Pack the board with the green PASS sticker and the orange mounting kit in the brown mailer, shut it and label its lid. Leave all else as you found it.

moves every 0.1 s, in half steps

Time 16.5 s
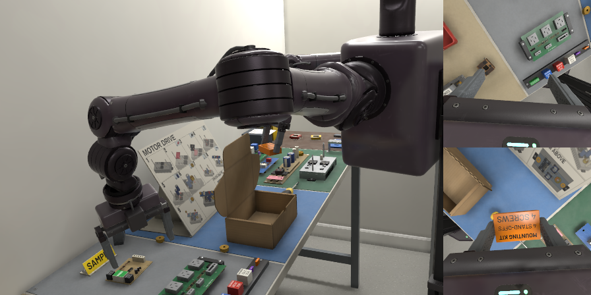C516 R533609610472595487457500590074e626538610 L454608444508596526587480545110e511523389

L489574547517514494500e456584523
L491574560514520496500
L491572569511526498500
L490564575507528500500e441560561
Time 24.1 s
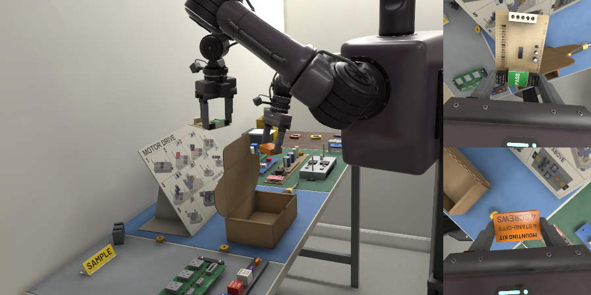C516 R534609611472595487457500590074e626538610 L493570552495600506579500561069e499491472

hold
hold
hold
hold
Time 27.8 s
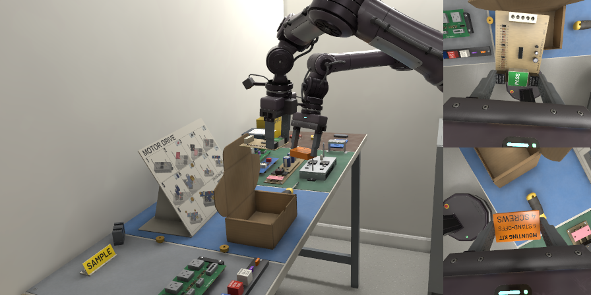C516 R559609592476595481437500578074e649538614 L532583527493600504558501582069e556496452

L484600520502488499500e478552540
R501498497 L484600520503488501500
L487598520501488502500
L488598519501488502500e481582541
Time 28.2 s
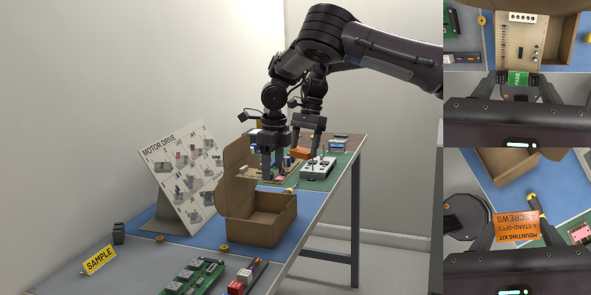C516 R559609592476595481437500577074e649538614 L528606532493600503550500587069e552508460

L487598517503488501500e482590535
L488598515503490501500e489586531
L492594510501494502500e497576533
L497588502e498574523
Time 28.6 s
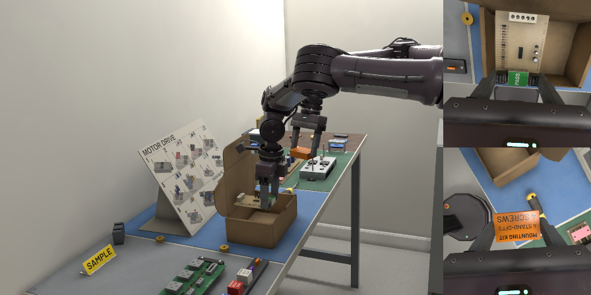C516 R559609592476595481437500578074e649538614 L525628536493600503544500590069e549526467

Re492502498 L499584498e504570518
L502584496e506562520
L504568495e507548519
L501546497
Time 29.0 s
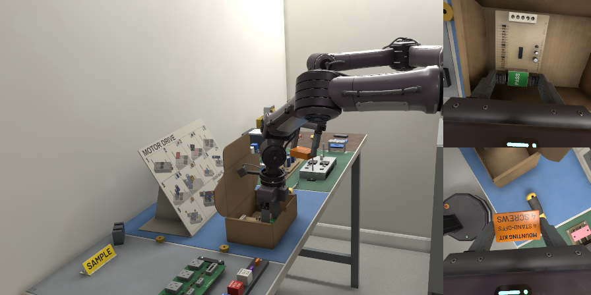C516 R559609592476595481437500578074e649538614 L525644536493600503544500590069e549539470

L501536497
L502526496
L502512496
hold
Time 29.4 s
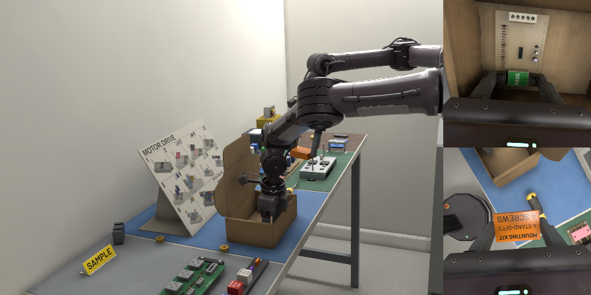C516 R559609592476595481437500577074e649538614 L525650536493600504544500590069e550543471

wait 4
R501498494
hold
hold
hold
L501500497500500500510
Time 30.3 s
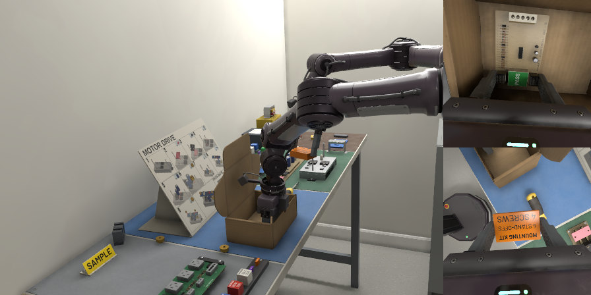C516 R559609592476595480437500577074e649538614 L525650536493600504544500590069e550543471

hold
hold
R501498497
hold
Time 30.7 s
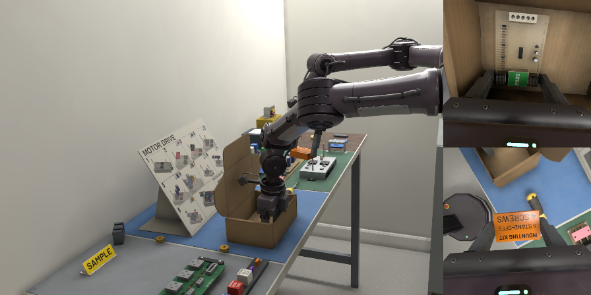C516 R559609592476595480437500577074e649538614 L525650536493600504544500590079e550543471

hold
R493498488500496500500 L502484496
R479502473500492500500 L502462496
R461510456500486500500 L501436497
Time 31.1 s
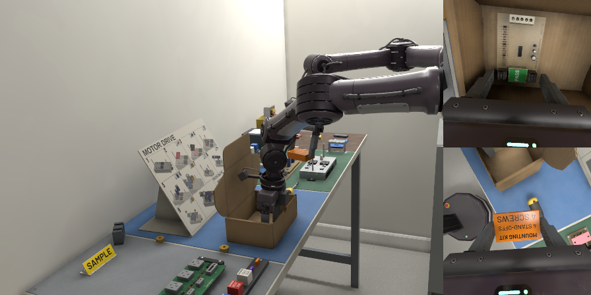C516 R555610588477595479433500575074e646538613 L525644536493600504544500590079e550541470

R445514438500478500500 L502412496e494448490
R435516430501474502500 L500400496502502499500e495438484
R433516427501474502500 L499396494502508499500
R434516428502474499500 L496408490503518501500
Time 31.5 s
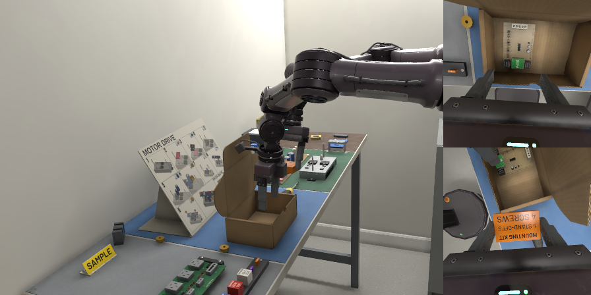C516 R542614575481595476422500562074e628539605 L525625536493600505547499588079e548528465

R434514428500474500500 L495426492507528503500
R437524433501476502500 L493448488508532502500
R448542443501480502500 L490460488508534502500
R466560460501486502500 L491464489509536504500
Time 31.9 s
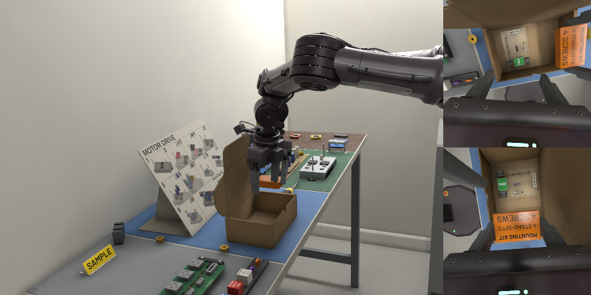C516 R528620561486595473412500547074e611541590 L523612534493599512566495575079e547521456

R486574481 L492466491509536504500e499478472
R499580494500498500500 L492466491508534502500
R506580501 L495466492507534503500
R506570501 L494466490508536505500
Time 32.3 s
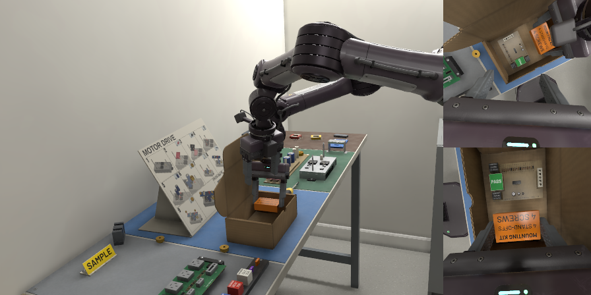C516 R526640559487595472410501544074e607549583 L520604532495598521586493550079e547516449

R504552500 L492466491509534504500
R503538498 L493466488508534502500
R503528498 L493466488508536502500
R504518500 L494464490509534504500
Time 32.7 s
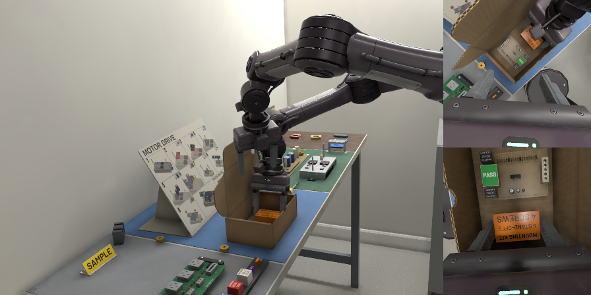C516 R526648559487595472410500544074e605554579 L518597529500596528597492525079e547512442

R504506500 L494464490509534504500e505482490
L494466490507536503500
L494466490507534503500
L494466490509534504500
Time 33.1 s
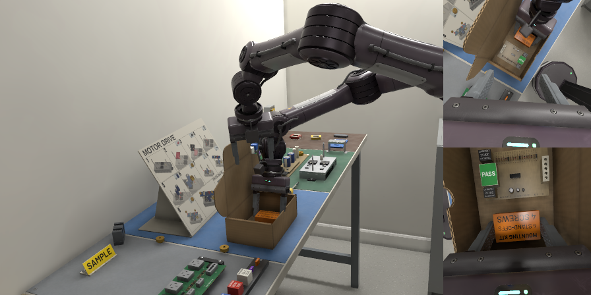C516 R526649559487595473410500544074e605555579 L516589527506594534600494498079e549508438

L494466490509534504500
L492466491508534502500
L489466493508536502500
L481466503508536505500
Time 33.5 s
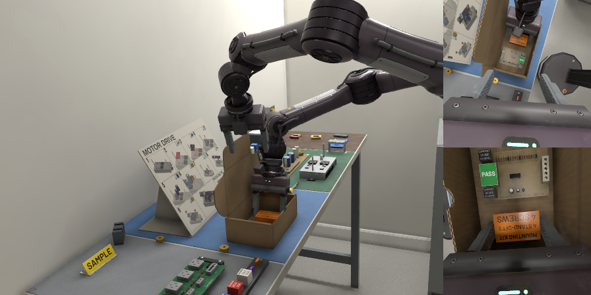C516 R526649559487595473410500544074e605555579 L513582525514592537595497470079e550506437

L468468517507532503500
L455476533506524501500
L444488547504512502500
L446496550501504502500
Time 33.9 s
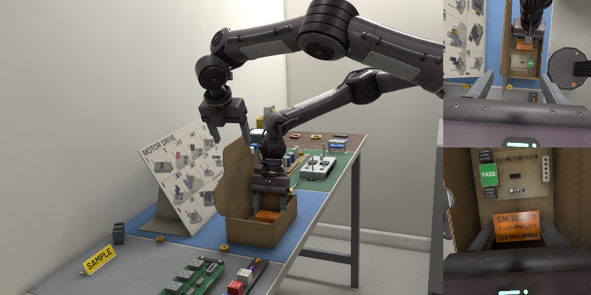C516 R526649559487595473410500544074e605555579 L503578532519591538590500456079e551506452

L458498543
L477496527501500502500
L493496507
hold
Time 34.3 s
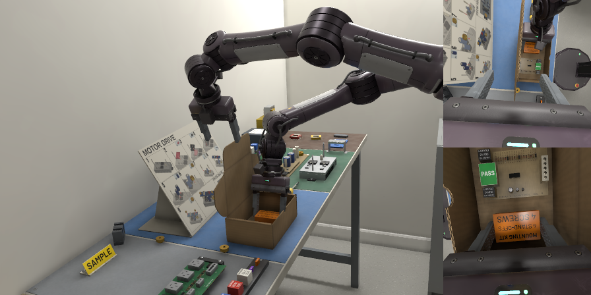C516 R526649559487595473410500544074e605555579 L496577539519591538590500456079e553510465

hold
hold
L504500500
hold
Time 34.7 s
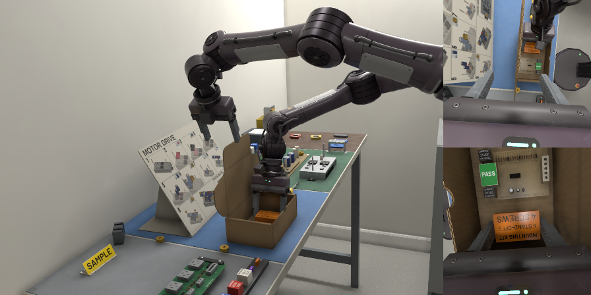C516 R526649559487595473410500544074e605555579 L496577539519591538590500456079e553510465

R507498500
R508500502
hold
hold
R506500499500500500511 L507504500500500500494
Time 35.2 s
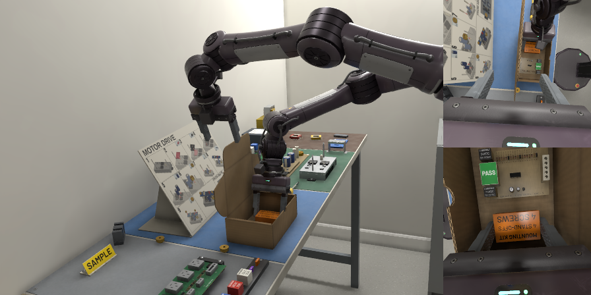C516 R526649559487595472410500544074e606555579 L496578539519591538590500456079e553510465

L511510503
L512514504500502500500
L509514504
R504496500 L510514505500502500494
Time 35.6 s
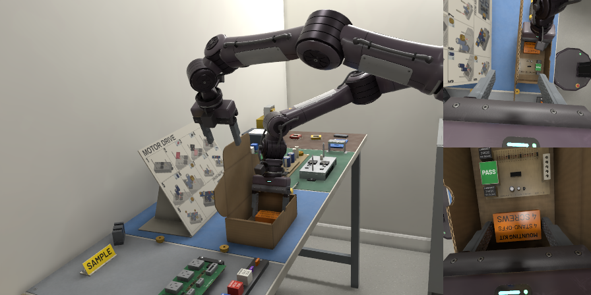C516 R526649559487595472410500544085e606555579 L497580540519591538589500455073e552511465

R504492500 L510514505
R504472500 L509516504500500500494
R504448500e500468512 L509516504
R506422499 L509516504500498500494
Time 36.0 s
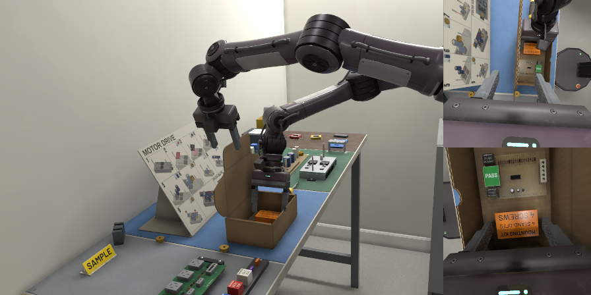C516 R526645559487595472410500544085e607551582 L498584541520591538589500454061e552513466

R506404499 L509516504
R513402509498500501500 L509516504500500500494
R524418520495502503500 L508516505
R539462539490502504500 L508516505501500502494
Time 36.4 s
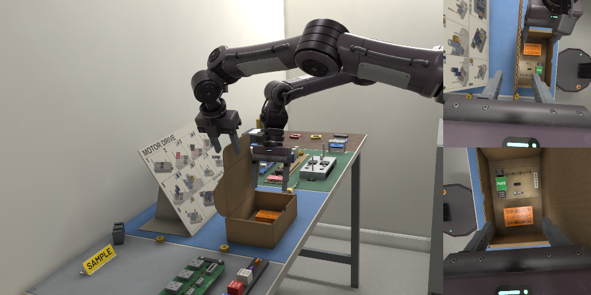C516 R528624561485595471410499544085e612542591 L499588543520591537589500455049e552515467

R547506553489500505500 L509516506
R548530550489500505500 L508516505500500500494
R539536539490502504500 L508516505
R520536516 L507516503500500500494e501514513
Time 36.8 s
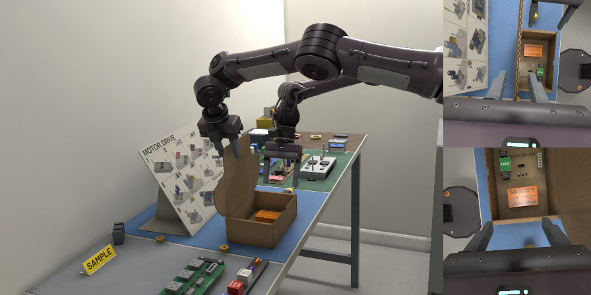C516 R537627571482592465411500545085e623546601 L500591545519591538589500455037e551517468

R505532497498500501500 L507516503
R499526491 L507516500500500500494
R500520493 L507516500
R502510496 L506508501500500500494
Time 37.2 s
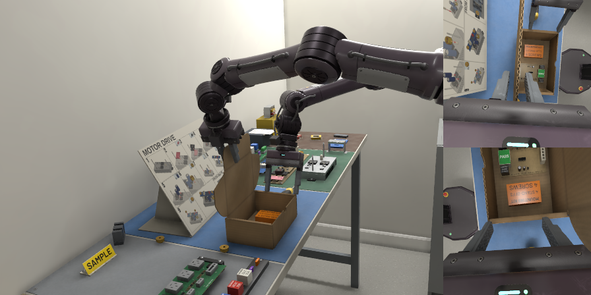C516 R538634572481591463411500545085e623549601 L501596546519591537589500455026e551519468

L504502500
hold
hold
L500498496504500507500
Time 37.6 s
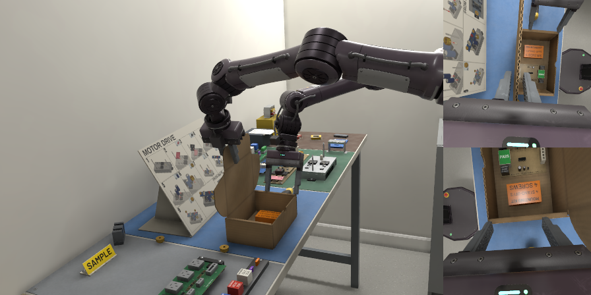C516 R538634572481591463411500545085e623549600 L501596547519591537589500455020e551519469

L498498497508500516500
L496498498512498523500
L497498499515498528500
L499496498515500531500
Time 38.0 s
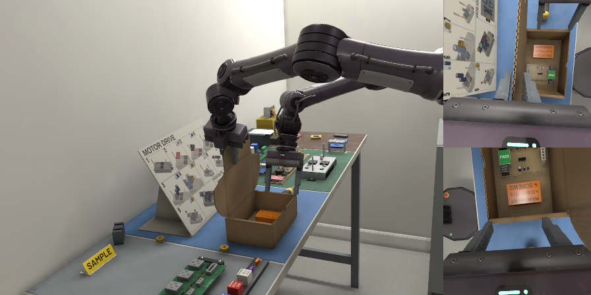C516 R538634572481591462411500545085e623549600 L500596547507590544588515456020e548517456

L500494500516500533500
L503496498517500532500
L505498497517500532500
L505498497516500533497e498502459
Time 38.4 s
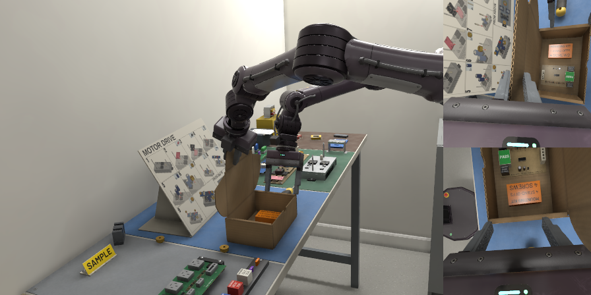C516 R538634572481591463411500545085e623549600 L501595547483581556580544460020e546516442

L505500497516500533508
L505500497516500533500
L505500497516500533500
L503500498516500533500
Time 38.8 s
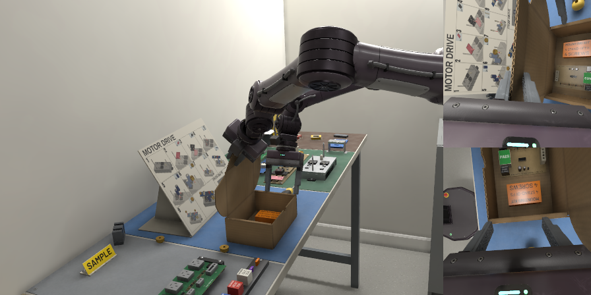C516 R538634572481591463411500545085e623549600 L502595546467570564569564466019e546518434

L503502498517500532500
L503502498517500532500e495538477
L503502498516500533500
L502504499516500533500e494550487
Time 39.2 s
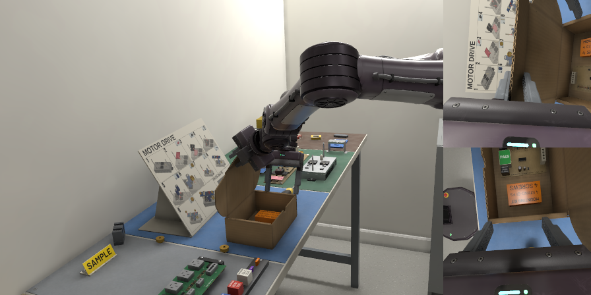C516 R538634572481591463411500545085e623549600 L503595546451549572548584476020e545524428

L502504499515500531500e495556484
L503504498513500525500
L501504497508500516500e498536497
L499502498499500503500
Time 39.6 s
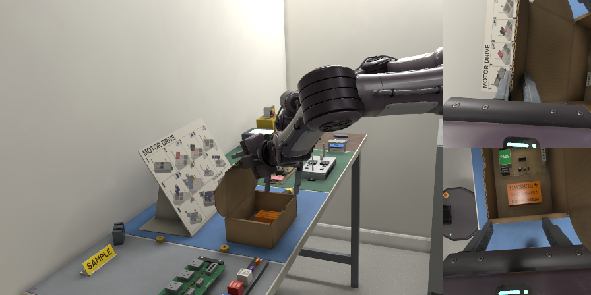C516 R538634572481591463411500545085e623549600 L504596545443533575533593484019e545533425

L496500500493500488500
L495498503489502479500
L495498503486500471500
L497498502485500469500
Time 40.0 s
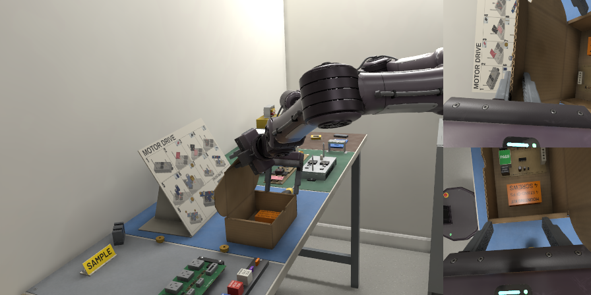C516 R538634572481591463411500545085e623549600 L503596546450547572547585477019e545531425

R503502498 L497496499485500469500
R504482500 L495496496484500467500
R504456502503500501500 L494496490483500468500
R505426516504500500500 L493498478483500468500
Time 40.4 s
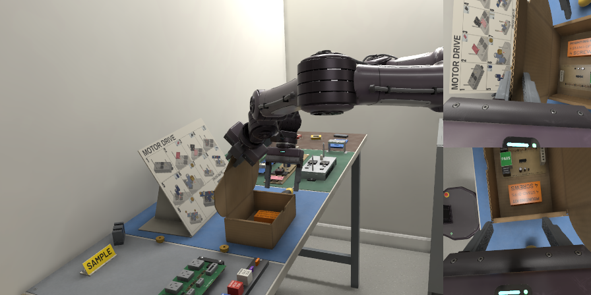C516 R538631572481591463411500545085e624547601 L501596545462565566564570468018e545526429

R510410531507500496500 L490500466484500467500
R510402539507500496500e492440503 L485502453484500467500
R504404540507498496500e488426496 L479504444483500468500
R487414543507498496500e470422474 L477506444483500468500
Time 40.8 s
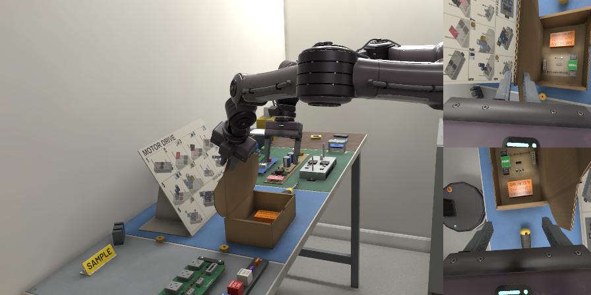C516 R539609581484593468411500545085e625534603 L497596536483581556580544460018e545523431

R465432546505500497500e446426449 L478508450481500470500
R446462541503500498500e423452423 L479512459479498473500
R431490534e407488400 L483516468478498476500
R442514517 L482518471478498476500
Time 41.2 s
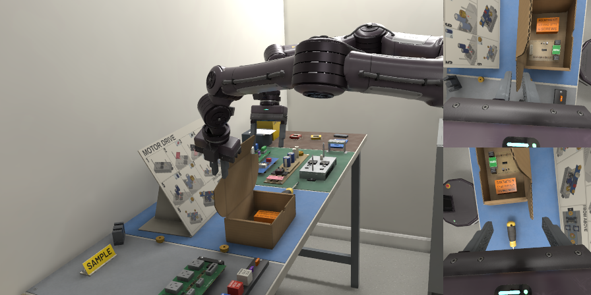C516 R527600590486594470411501545085e611523588 L492599526501591542588519456018e545521442

R467532497 L484520470478498476500
R491544486501500502500 L493522481481498481500
R503542486 L501526497489500490500
R506528491 L509532506495500496500
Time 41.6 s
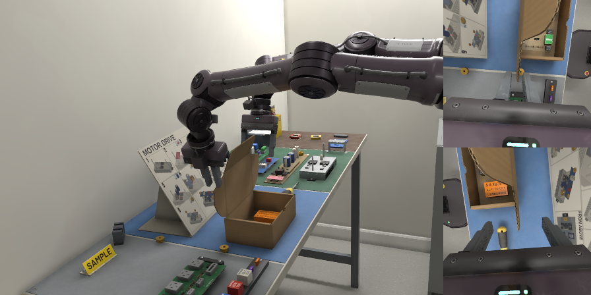C516 R522608589486594470410500544085e605529582 L489605523514594530589501455018e548525463

L512534504
R506502494 L509524499
L507512496
R508500495
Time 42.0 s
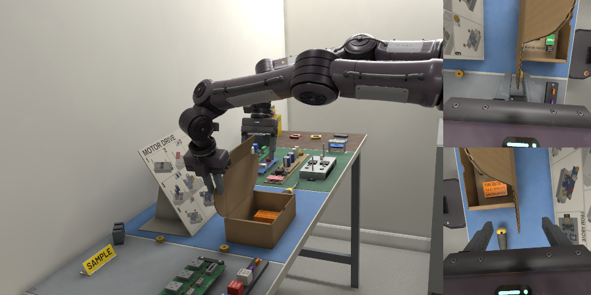C516 R521610589485594471410500545085e604530581 L489610524515594529590500455018e548529465

hold
hold
hold
L507498496
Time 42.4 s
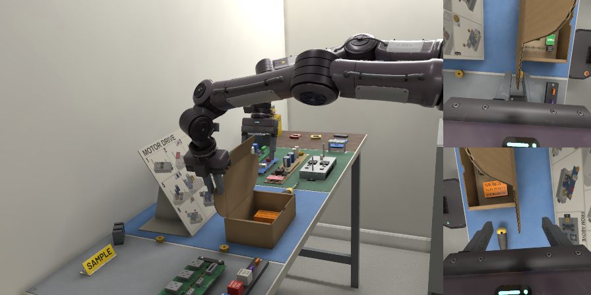C516 R521610589485594471410500545085e605530582 L489610524515594529590500455018e548529465

R508500495 L510498496
L511498495
R510498496
R510498496 L507498496
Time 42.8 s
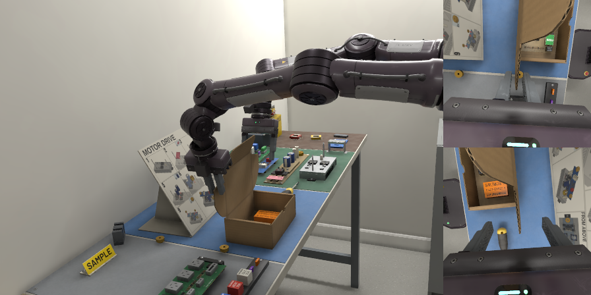C516 R522610588485594471411500545085e605530582 L490610524515594529589500455018e548528464

hold
R508500497500500500460 L505498497498500501482
R507500496500500500460
R507500496500500500460 L508500497
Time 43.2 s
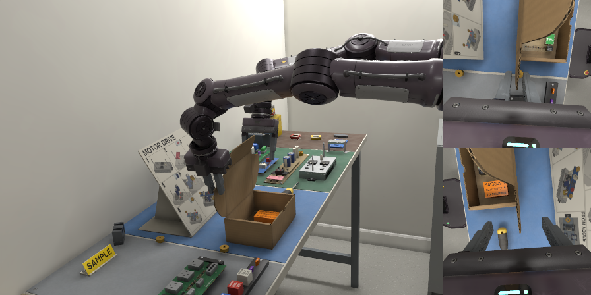C516 R522610589485594470410500545085e605530582 L490610524514595529589500455018e548528465

hold
hold
R510500496500500500460 L507498496
R508500497500500500460
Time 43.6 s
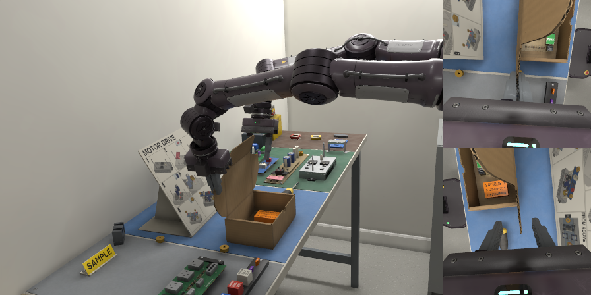C516 R522610588485594470410500544044e605530582 L490610524514595529589500455002e548528464

R508498497500500500460
R507498496500500500460
R507498496501502502460
R510500496501500502465
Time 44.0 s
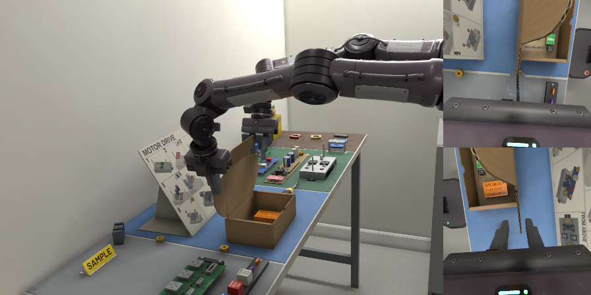C516 R522610588485594471411500545021e605529582 L490610524514595529589500455002e548528464

R509498499500500500500
R508498497
hold
hold
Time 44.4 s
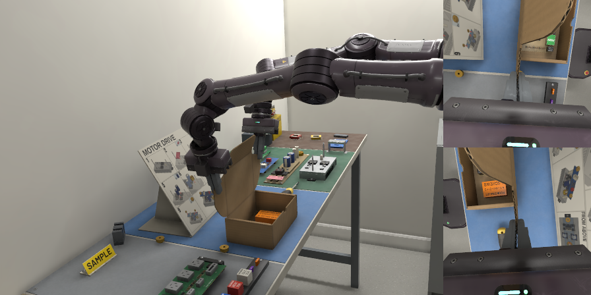C516 R522610589485594471411500545002e605529582 L490610524514595529589500455002e548528464

R508500495500508500500 L508500495500492500500
R509500492500518500500 L510500494500484500500
R512500490500526500500 L514500491500476500500
R515500486500532500500 L516500492500470500500
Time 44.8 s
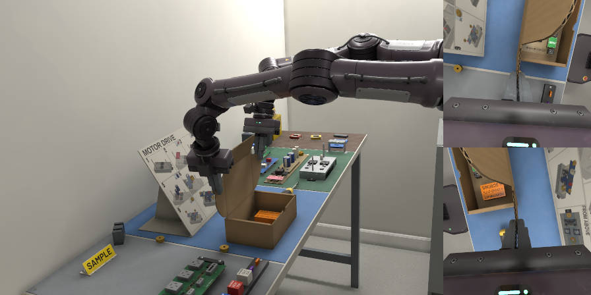C516 R522610588482595473417500555002e609529588 L491610524511595530594500465002e546528459

R515500486500536500500 L516502492502466499500
R515500486498538501500 L517502494502464499500
R512500485497538499500 L518500496502464499500
R510500486497536499500 L517500497502464499500
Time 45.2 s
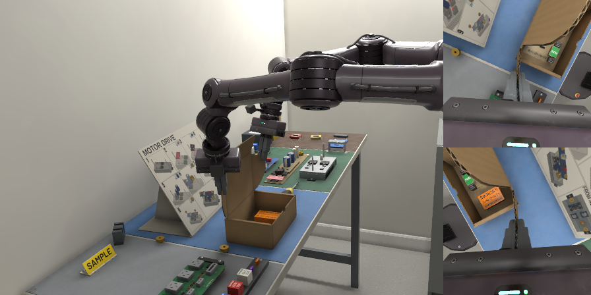C516 R525610586475595479433499574002e617531597 L493610523503595532599501488002e544529446

R510500486498536501500 L516500499502466499500e498506478
R511500484500538500500 L517500501502466499500e498506482
R509500485499538498500 L517500501502464499500e499508487
R509500485499536498500 L517500501502464499500
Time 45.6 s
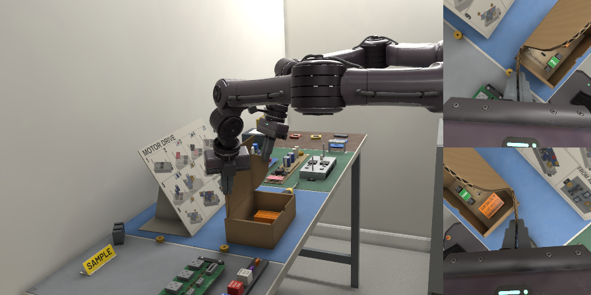C516 R527610582469594488460499592002e621533600 L497610523493595532598501519002e543530440

R509500485499536498500 L517500504502466499500
R508500483500536500500 L517500504502466499500
R508500483499536503500 L518500503500466500500
R508500483499536503500 L519500504501466502500
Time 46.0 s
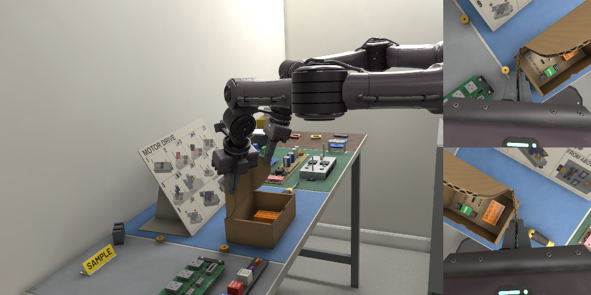C516 R528610579466594497487499599002e623535601 L500610524484594529589501545002e543531437

R507502481500536504500e491504494 L518502505503466501500e500508507
R507504481501536509500e493504497 L518502505504466502500e500504507
R509504480502534511500 L519502504503466505500
R510506482503534512500 L519504504506468506500
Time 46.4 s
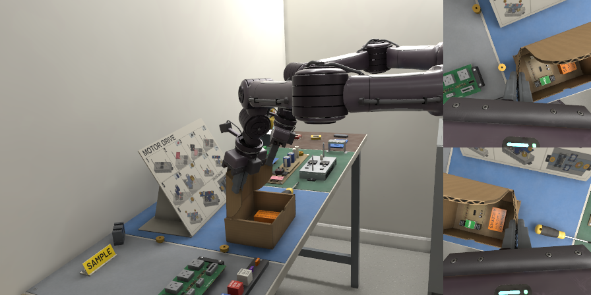C516 R529611575462592508515498599002e622536601 L503610525473593526574503567002e543532437

R512510481504532518500 L521506503507468507500
R513512480505528523500 L523506502508470509500
R516516480507524526500 L523510502510472512500
R519520481509522530500 L524512501514474515500
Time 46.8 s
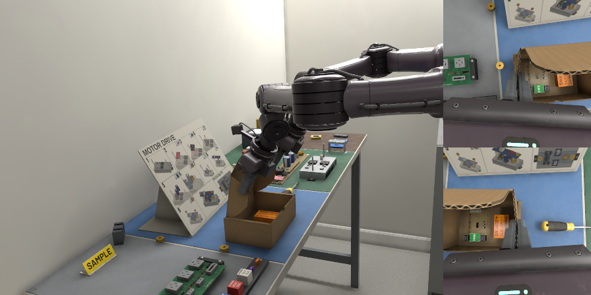C516 R531613571450584522537498593002e624540602 L507612526458587525556503583002e543536436

R520524483509516530500 L525514498515478517500
R519526486510512531500e511524507 L524516497516482521500
R520530487511506533500e515518505 L521518496517488523500
R519532488514502534500e509510506 L521522496518492524500e504518488
